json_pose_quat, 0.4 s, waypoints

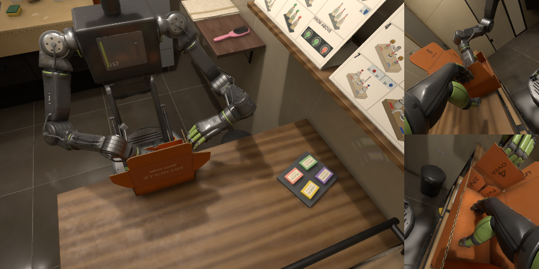R 445 -7 836, 1 1 -100, 21 98 1, 85, tips 16 -4 124, 21 95 126, 4 97 125, -13 98 122, -28 98 106. L 446 179 940, 0 -33 -95, -2 95 -33, 52, tips 15 -14 125, 21 -81 125, 4 -81 125, -12 -82 122, -28 -84 109. Base. Camera 963 -26 1734, -55 23 -81, 35 93 3
{"right": {"position": [0.445, -0.007, 0.836], "rotation": [0.006, 0.106, 0.994, 0.005], "gripper": 0.085, "thumb": [0.016, -0.004, 0.124], "index": [0.021, 0.095, 0.126], "middle": [0.004, 0.097, 0.125], "ring": [-0.013, 0.098, 0.122], "little": [-0.028, 0.098, 0.106]}, "left": {"position": [0.446, 0.179, 0.940], "rotation": [0.000, 0.010, -0.986, 0.165], "gripper": 0.052, "thumb": [0.015, -0.014, 0.125], "index": [0.021, -0.081, 0.125], "middle": [0.004, -0.081, 0.125], "ring": [-0.012, -0.082, 0.122], "little": [-0.028, -0.084, 0.109]}, "base": [0.000, 0.000, 0.000]}

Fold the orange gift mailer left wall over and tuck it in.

{"right": {"position": [0.443, -0.010, 0.823], "rotation": [0.000, 0.106, 0.994, -0.001], "gripper": 0.070, "thumb": [0.015, 0.000, 0.126], "index": [0.021, 0.096, 0.126], "middle": [0.004, 0.096, 0.126], "little": [-0.028, 0.097, 0.106]}, "left": {"position": [0.448, 0.140, 0.932], "rotation": [0.001, 0.002, -0.999, 0.034], "gripper": 0.051, "thumb": [0.015, -0.014, 0.124], "index": [0.021, -0.080, 0.125], "middle": [0.004, -0.080, 0.125], "ring": [-0.012, -0.081, 0.122], "little": [-0.028, -0.083, 0.109]}}
